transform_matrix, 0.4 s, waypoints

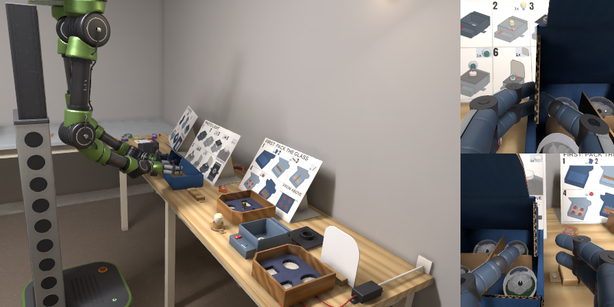R 495 -75 113, 98 -4 -19, -2 -100 9, 42, tips 0 -30 145, 12 29 147, -12 29 146. L 552 100 97, 99 -10 -10, -11 -99 -9, 0, tips 0 6 143, 12 -8 147, -12 -6 145. Base. Camera -154 -1625 714, 50 82 -29, 86 -51 6
right matrix: 0.191 -0.022 0.981 0.495 0.088 -0.995 -0.039 -0.075 0.978 0.094 -0.188 0.113; gripper: 0.042; thumb: 0.000 -0.030 0.145; index: 0.012 0.029 0.147; middle: -0.012 0.029 0.146
left matrix: 0.088 -0.112 0.990 0.552 -0.105 -0.989 -0.103 0.100 0.991 -0.095 -0.099 0.097; gripper: 0.000; thumb: 0.000 0.006 0.143; index: 0.012 -0.008 0.147; middle: -0.012 -0.006 0.145
base: 0.000 0.000 0.000

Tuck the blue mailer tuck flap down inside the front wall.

right matrix: 0.307 0.087 0.948 0.465 0.177 -0.984 0.033 -0.094 0.935 0.157 -0.317 0.141; gripper: 0.046; thumb: 0.000 -0.032 0.145; index: 0.012 0.030 0.146; middle: -0.012 0.030 0.146
left matrix: 0.072 -0.119 0.990 0.552 -0.111 -0.988 -0.111 0.098 0.991 -0.102 -0.085 0.099; thumb: 0.000 -0.019 0.126; index: 0.012 0.024 0.125; middle: -0.012 0.009 0.138
